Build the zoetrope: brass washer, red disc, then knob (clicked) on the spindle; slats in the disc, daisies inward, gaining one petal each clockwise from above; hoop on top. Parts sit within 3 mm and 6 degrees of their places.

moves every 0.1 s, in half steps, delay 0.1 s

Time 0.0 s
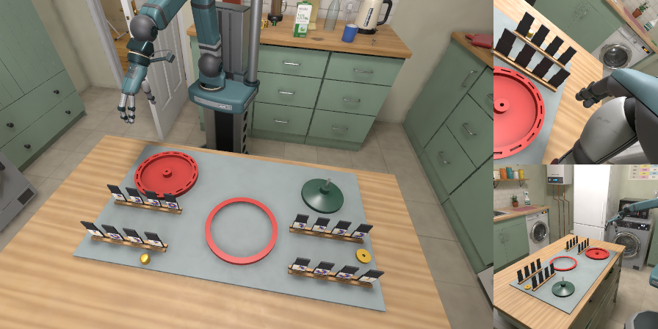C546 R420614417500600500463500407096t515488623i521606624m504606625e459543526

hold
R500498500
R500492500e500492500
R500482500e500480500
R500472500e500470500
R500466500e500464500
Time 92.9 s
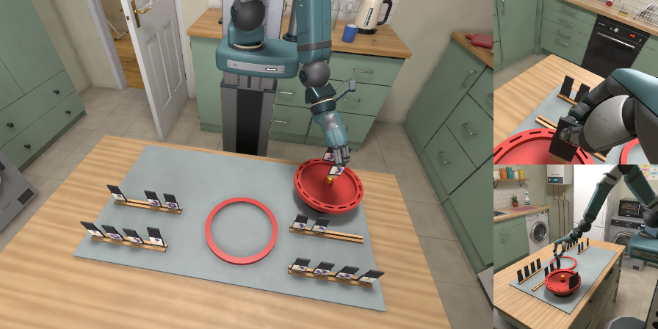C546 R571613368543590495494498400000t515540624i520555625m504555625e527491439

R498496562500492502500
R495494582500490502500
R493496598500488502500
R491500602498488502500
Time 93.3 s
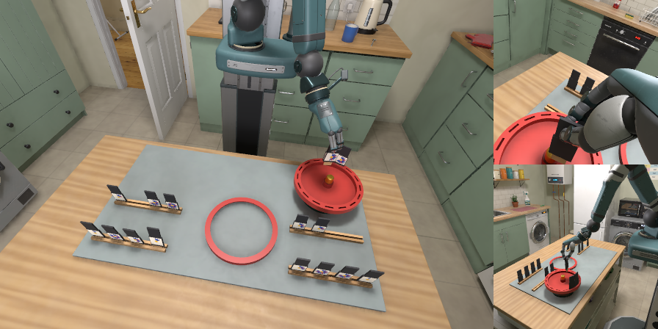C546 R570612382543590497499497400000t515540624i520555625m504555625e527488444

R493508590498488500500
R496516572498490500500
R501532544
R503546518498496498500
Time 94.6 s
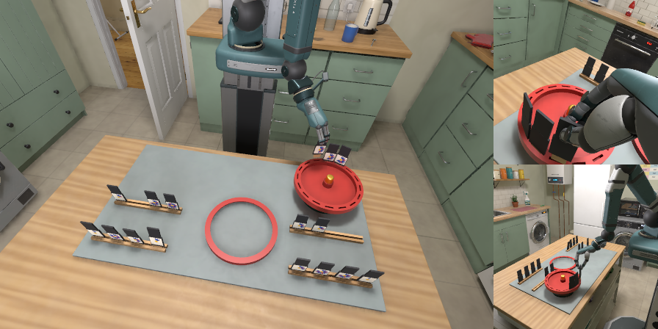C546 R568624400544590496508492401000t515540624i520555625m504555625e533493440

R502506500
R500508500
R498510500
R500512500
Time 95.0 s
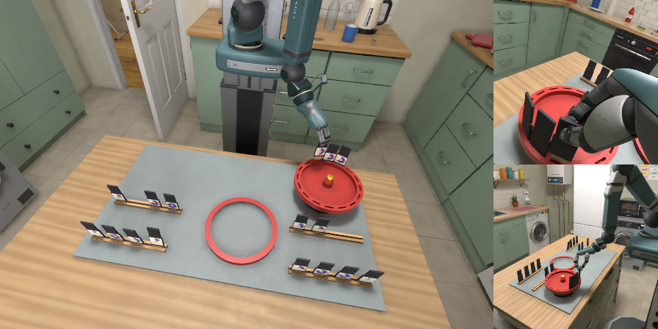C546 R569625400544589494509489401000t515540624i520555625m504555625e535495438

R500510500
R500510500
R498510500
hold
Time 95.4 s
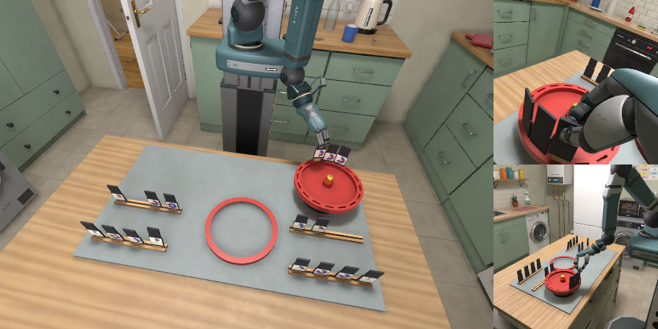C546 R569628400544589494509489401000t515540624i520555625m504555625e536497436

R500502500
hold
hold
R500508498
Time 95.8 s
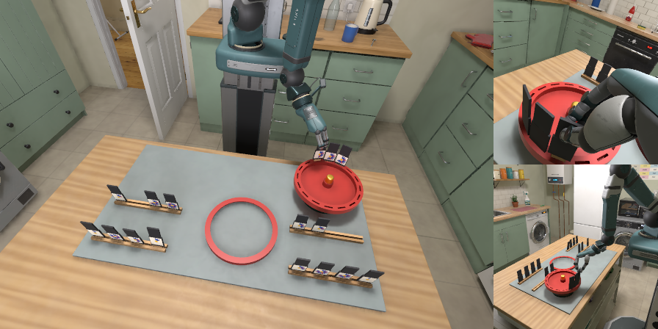C546 R569629400544589494509489401000t515540624i520555625m504555625e537498436

R498512498500500502500
R496510498500496506500
R496502498500494510500
R494498496502492514500
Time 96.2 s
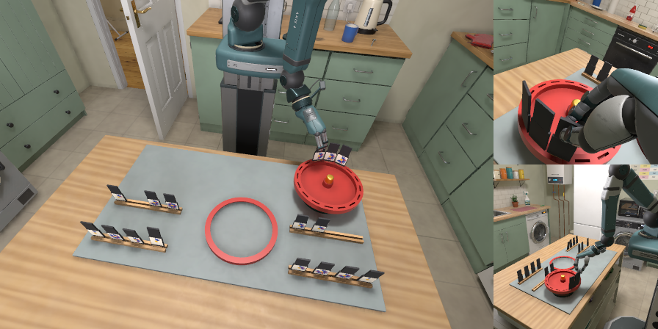C546 R569630399543590495510490401000t515541624i520555625m504555625e537499434

R492498494505490518500
R490498492505486522500
R488498490505484524500
R488500492503484522500
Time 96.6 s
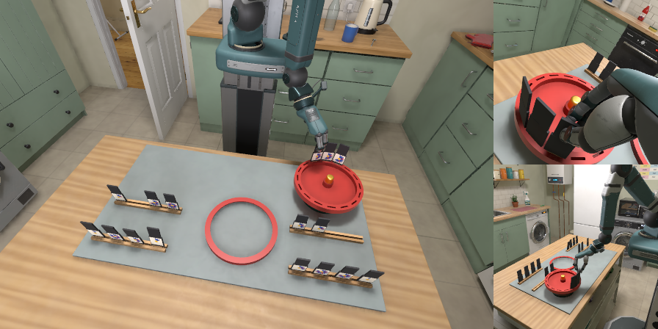C546 R567630399531595500519494402000t515540624i520555625m504555625e535496437

R490500492503486518500
R492500494502490512500
R494498496502494508500t501508498i500495499
R496498498t500503499i500498499m500499499
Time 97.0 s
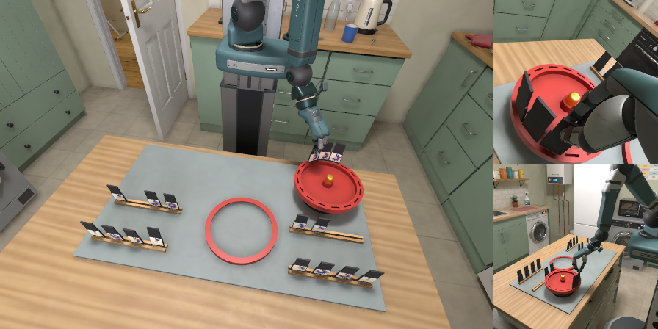C546 R564630397518598505529499404000t515540624i520554625m504556625e533494438

Rt500499500i500501500m500501500
Rt500497500i500504500m500503500
Rt500495500i500505500m500505500
Rt500492500i500508500m500507500
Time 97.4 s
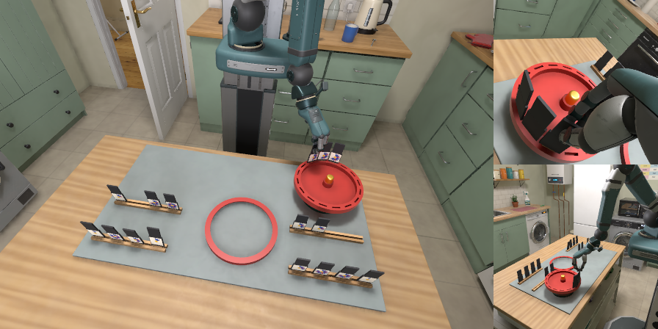C546 R564630397517598505530500405003t515538624i521556625m504557625e532493439

Ri500505500m500504500
Rt500496500
hold
hold
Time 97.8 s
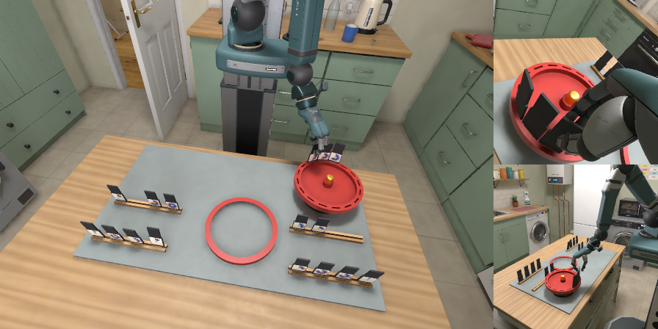C546 R564630397517598505530500405016t515531624i521562625m504563625e532493439

R500484500
R498466500
R490460496500502500500
R478464489498504502500
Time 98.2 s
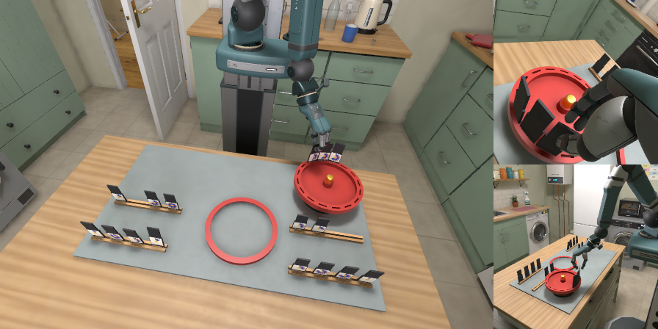C546 R563625397517598505529500404016t515531624i521562625m504563625e529489443

R453474473498508504500
R427484460498514506500t500499500i500501500m500501500
R410494453498516508500
R402500447496518508500
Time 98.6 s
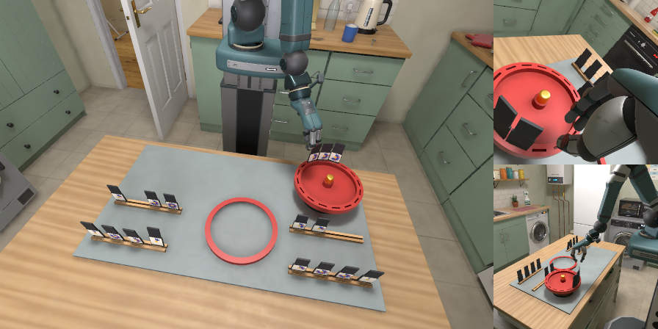C546 R552621391514599503522500403017t515531624i521563625m504563625e524487444

R400504445496518508500
R398506445496518508500
R396506447496516510500
R396508447498516510500
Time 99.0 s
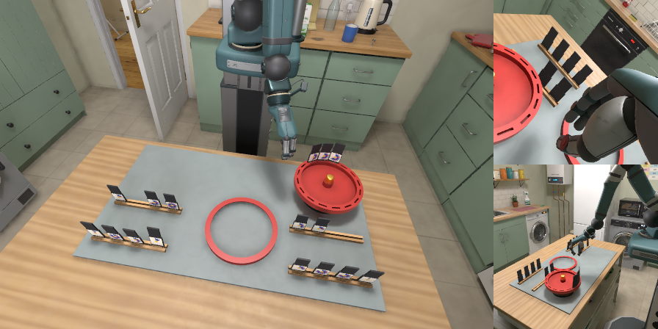C546 R533622380509600499510498401018t515530624i521563625m504564625e516488440

R394510447498516510500
R396508445498514510500
R394508445498514510500
R396508445498512510500
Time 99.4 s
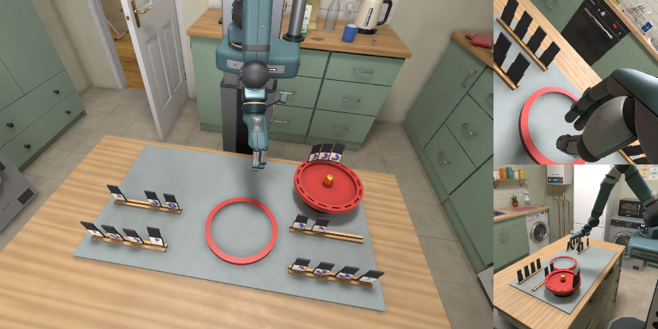C546 R512623369502600498500498400018t515530624i521563625m504564625e507490435

R396508447500512510500
R396508447500510510500
R396508447500510510500
R398508447500508508500
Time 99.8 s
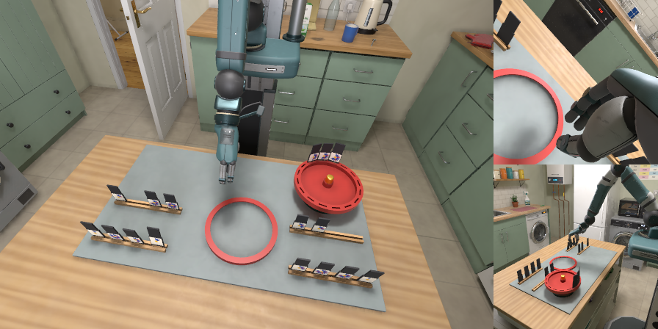C546 R491625358496600498492498400018t515530624i521563625m504564625e498495430

R398508447500508508500
R398506447500506510500
R398506449500504510500
R400508449500504508500
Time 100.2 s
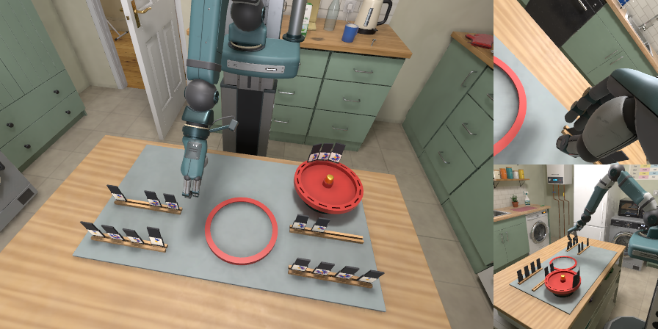C546 R467627345489599500487499401018t515530624i521563625m504564625e487503424

R400510449500504508500
R400510447502502508500
R400512447502502508500
R404516449500502508500
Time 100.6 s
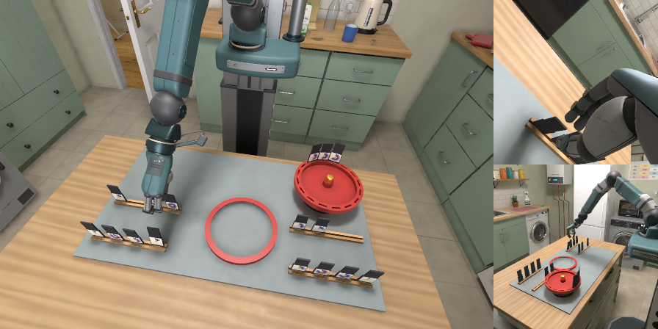C546 R446629334484599503484500401018t515530624i521563625m504564625e478513419

R415522457500500508500
R431526464500500506500
R457530477500500504500
R482528491
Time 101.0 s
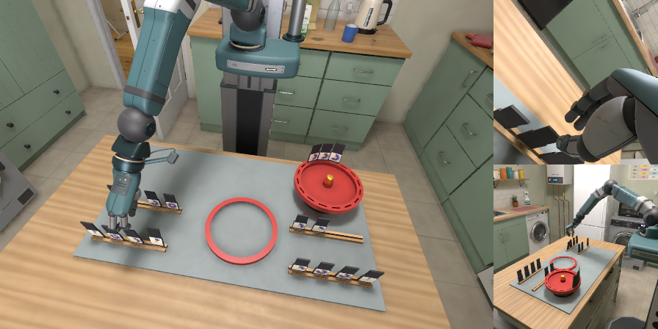C546 R432633327480598504484500401018t515530624i521563625m504564625e472523416

R496518500
hold
hold
hold
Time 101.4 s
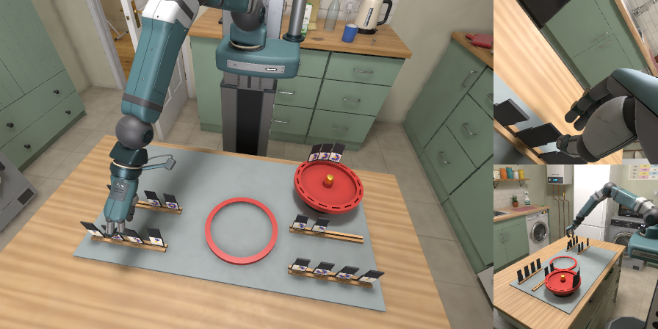C546 R431637327479598504484500401018t515530624i521563625m504564625e471527414

R500512496500498502500
R500524494500496502500
R500534496
R500534498t500505500i500496500m500495500
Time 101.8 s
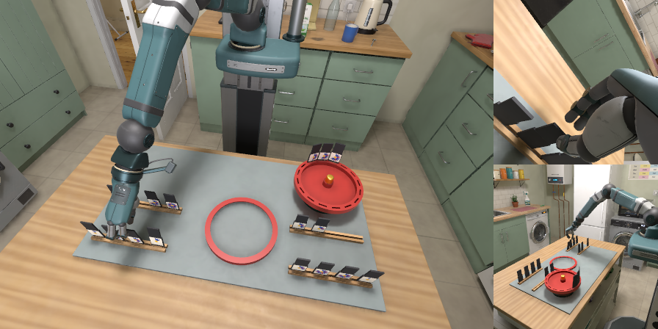C546 R431640326478598503485500401018t515530624i521563625m504564625e471529414

R500532500
R500526500t500505500i500496500m500495500
R500516502t500505500i500495500m500495500
Rt500505500m500495500
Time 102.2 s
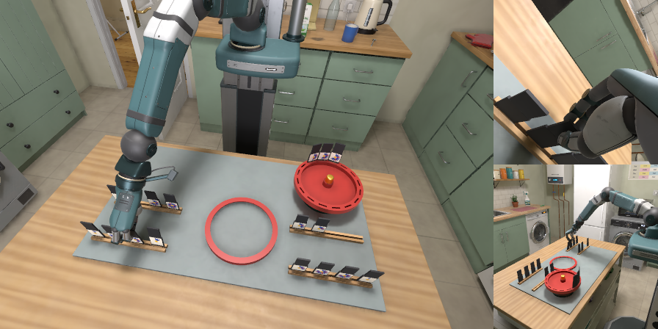C546 R431646326478598503485500401009t515535624i521559625m504559625e470534412

Rt500505500i500495500m500495500
R500496500t500505500i500495500m500495500
R500484500t500500499i500495500m501500500
R504468502t501504499i500499499m501498499
